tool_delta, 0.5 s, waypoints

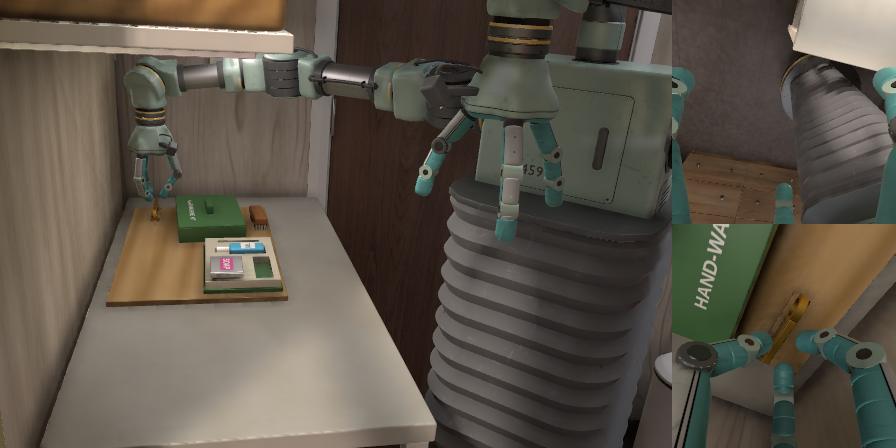R -367 426 1295, 1 100 0, -98 1 -20, 23, tips 0 -20 146, 17 10 147, -17 10 146. L 178 195 629, 0 100 0, -81 0 58, 142, tips 0 82 147, 71 -41 147, -71 -41 147. Base. Camera 488, 2 34 94, 100 -6 0

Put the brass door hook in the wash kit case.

R494501511499499501501t500500500i500500500m499500500 L500500500500500500500 B500500500
